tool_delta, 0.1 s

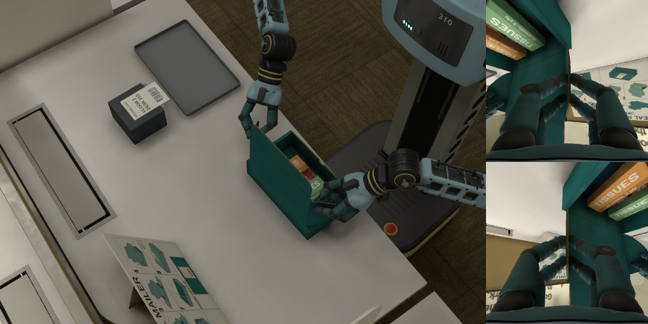R 6 1397 859, -26 70 -66, 94 1 -35, 0, tips 18 -6 130, 19 7 130, -19 7 131, -19 -6 131. L 167 1398 655, -71 69 -8, 10 -2 -99, 0, tips 18 9 130, 19 -5 130, -19 -6 131, -19 7 131. Base. Camera 2316, -1 87 49, 100 2 0

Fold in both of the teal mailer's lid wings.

R500507503515499516500t500511495i500483491m500482491r500517491 L499493502484500484500t500489495i500517490m500520489r500479489 B500500500
